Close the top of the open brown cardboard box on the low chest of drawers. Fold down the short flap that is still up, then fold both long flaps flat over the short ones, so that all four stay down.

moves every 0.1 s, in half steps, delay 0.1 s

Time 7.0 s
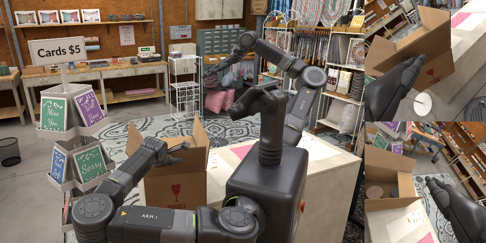C521 R546583561500600500414500550031t555604575i527645595m505653602r483645597l460623586e625572515 L486652476520598500506499400029t556396574i527356597m505347602r483355597l460376584e446616380

L463546595503502503500
L465564579501504503500
L471572555499504502500e513534551
L477564534
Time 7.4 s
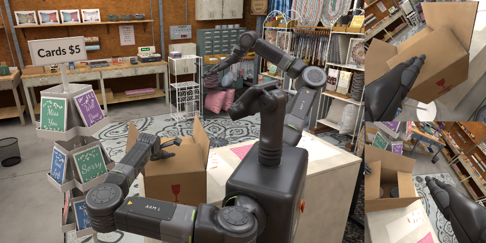C521 R546583561500600500414500550031t555604575i527645595m505653602r483645597l460623586e625572515 L479659495519598501504500400029t556396574i527356597m504347602r483355597l460376584e448621395

L485548515499500502500
L491532507499500502500
L495522502
L497518501
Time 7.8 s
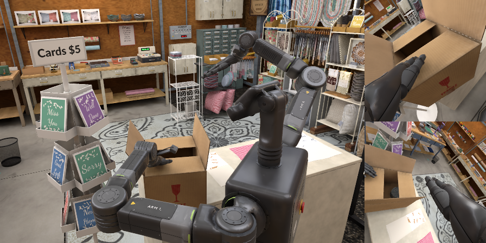C521 R546583561500600500414500550031t555604575i527645595m505653602r483645597l460623586e625572515 L476669500518598500502499400030t556396574i527356597m504347602r483355597l460376584e449626399

L498514499498500499500m500501501
L498512499m499502502r499501501
hold
Lm499503504r498502502
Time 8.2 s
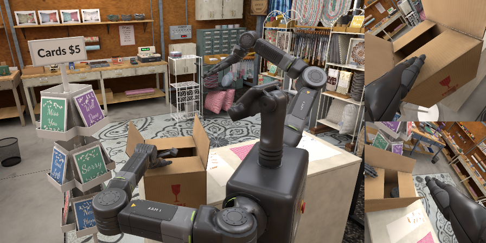C521 R547582561500600500414500550031t555604575i527645595m505653602r483645597l460623586e625572515 L475670500517599502502501400030t556396574i527356597m505345600r483354596l460376584e449627399

Lr498503503
R498502499 L493494495m498503504
R498510499499500497500 L482470490496502498500m498504504
R500528500498498495500 L468440484498502499500
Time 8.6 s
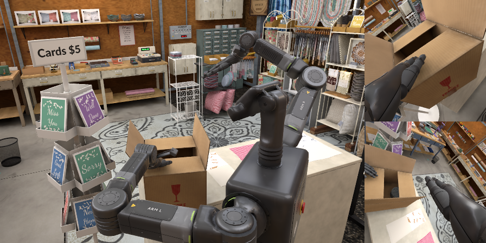C521 R547583561500600500414500550031t555604575i527645595m505653602r483645597l460623586e625572515 L475670500517599502502502400030t556396574i527356597m505345600r483354596l460376584e449627399

R503548499497498492500 L455408477504502502500m499501501r500500501
R507568499495498491500 L447392471506500502500m501498499r501499499e492452468
R512582498494498489500 L441388469508500501500m501498498e493450469
R511590500494496489500 L433394468508500501500
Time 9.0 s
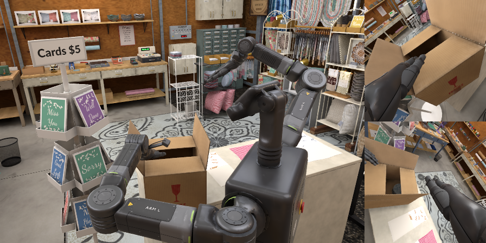C521 R547591562504600498413505550031t555604575i527645595m505653602r483645597l460623586e627575517 L468656497516599504501503400029t556396574i527356597m504347603r482356598l460376584e448621394

R511590500495496487500 L422408468509500499500
R508592501494496489500e512534514 L406432465509500499500m500501500
R507594499494496489500 L391456461508498497500m500501500
R505592498494496489500 L387484459508498497500m500496495
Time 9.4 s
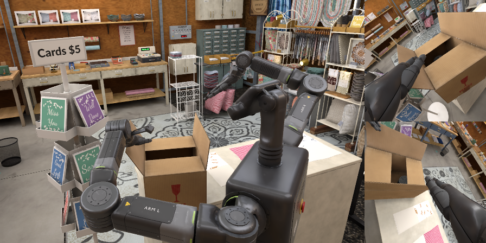C521 R550609562512599494413514547031t555604575i527645595m505653602r483645597l460623586e630582521 L453638491516598509501509400028t556396574i527356597m504350607r482355597l460376584e447616388

R502592494494496489500 L389508460506498496500
R493588495496496490500 L408534466504500495500
R483586493495494491500e492518520 L434554472e496530488
R472574490 L470566483501502498500m500501500e497534486
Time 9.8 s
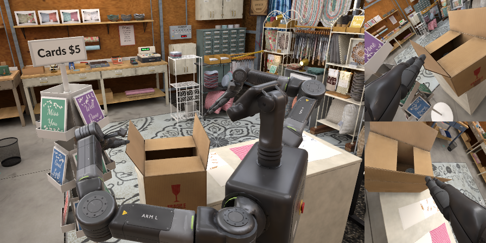C521 R550627562519598490413522544031t555604575i527645595m505653602r483645597l460623586e631588524 L433638484519597514502514401028t556396574i527356597m504349606r482355597l460376584e446620384

R460558488497496497500 L505572493501506498500e498538488
R450540485498496499500 L537564505501508498500m500497495e499536491
R439528485499496502500 L556542511503510499500
R431526484498496504500 L576516515502510501500
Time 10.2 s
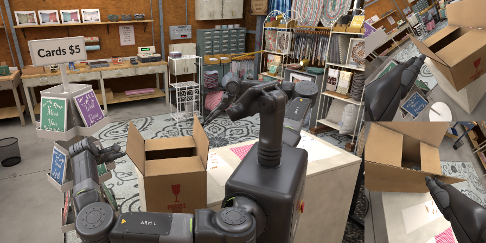C521 R544639560523597488412525541031t555604575i527645595m505653602r483645597l460623586e627589528 L431651483521597514499514401027t556396574i527356597m504352609r482355597l460376584e446627382

R420526484500494504500 L593492515502512501500
R418536483498494504500 L608488517502512501500
R421548482499494502500 L615498515501512503500
R433556485497496501500 L616522514501512503500e502502512
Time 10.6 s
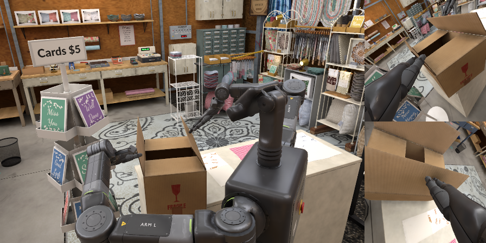C521 R529645557522597489410524537031t555604575i527645595m505653602r483645597l460623586e616588534 L448653486521597513492515401028t556396574i526356597m504350606r482355597l460376584e446628382

R449558487 L604550511499512502500m500501500
R469550491497498501500 L584566507497510501500m500497496
R482542492 L559570503496506500500
R490530494 L539556501497504501500
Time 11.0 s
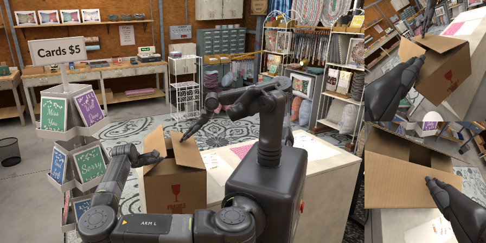C521 R519656555522597487410525535031t555604575i527645595m505653602r483645597l460623586e605586538 L467661489521597511484514402027t556396574i527356597m504352608r482355597l460376584e446631384

R494520493500500500500 L522542498497502501500
R498514495 L514526497
R498512495 L508520497
R499510497500498500500 L505514498
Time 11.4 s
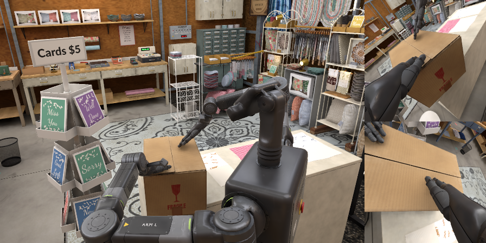C521 R517662554522597487410526534031t555604575i527645595m505653602r483645597l460623586e602587539 L473670490520598509483512402028t556396574i527356597m504350606r482355597l460376584e447635385

L503508497m500497496
hold
Lm501498497
hold
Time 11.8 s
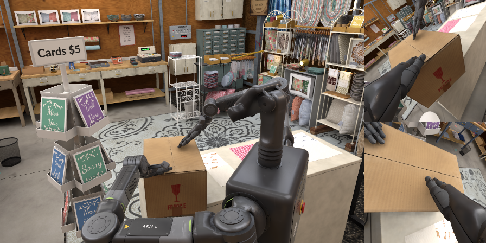C521 R517662554521597488409524534031t555604575i527645595m504654601r483645597l460623586e602587539 L474671490520597510483513402029t556396574i527356597m503347603r482355597l460376584e447636385

R502500496m501498502 L499500497m501499497
R505484493 L502486490497502501500m501499496
R511466489499500497500 L506466481499502502500
R519440486e527484483 L509440467502502501500e493466475
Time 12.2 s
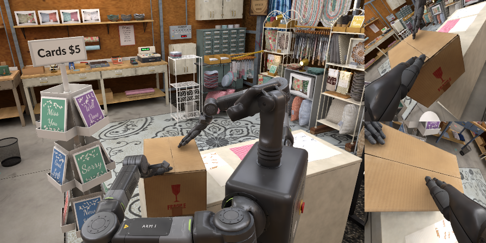C521 R517661554522597487409525534030t555604575i527645595m505653602r483645597l460623586e603587539 L474670489520598509482513402030t556396574i527356597m504347602r482355597l460376584e447636385

R525422482502500501500 L512424460504502500500m500500501e491460464
R526416478501500503500m500501499 L514422456504502500500m500502504
R524426480503500503500 L514430462504502500500
R519444486 L510444472504502500500m500500501
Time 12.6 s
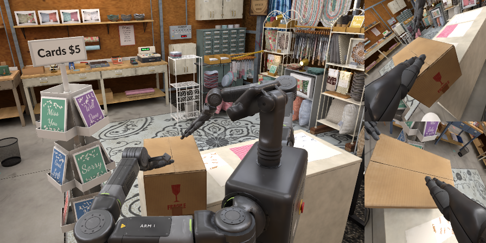C521 R521648551520597488409523534030t555604575i527645595m505653602r483645597l460623586e609585535 L476657482520597512481515403029t556396574i527356597m505347602r482355597l460376584e445629379

R512460492 L507462479m500499499
R507476494500500500500 L504478486
hold
hold
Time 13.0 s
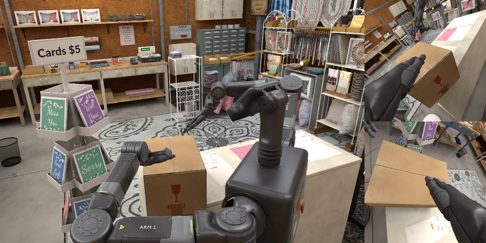C521 R524641550519597489409522534031t555604575i527645595m505653602r483645597l460623586e613584533 L478651479520597513481517403029t556396574i527356597m505347602r482355597l460376584e445626375

hold
R499498497
hold
hold
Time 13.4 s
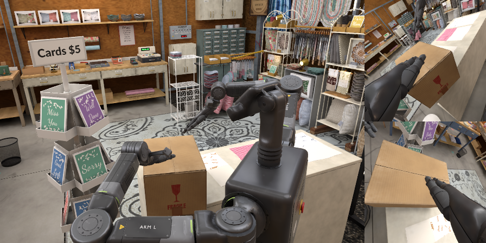C521 R524641550520597489409522534031t555604575i527645595m505653602r483645597l460623586e613584533 L478651479520597513481517403029t556396574i527356597m505347602r482355597l460376584e445626375

hold
hold
hold
hold
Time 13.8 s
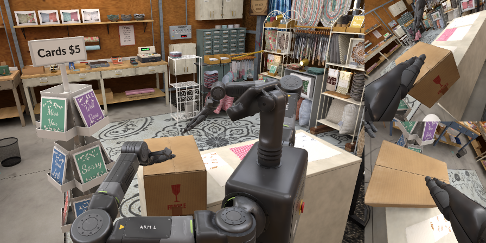C521 R524641550519597489409522534031t555604575i527645595m505653602r483645597l460623586e613584533 L478651479520597513481517403029t556396574i527356597m505347602r482355597l460376584e445626375

done
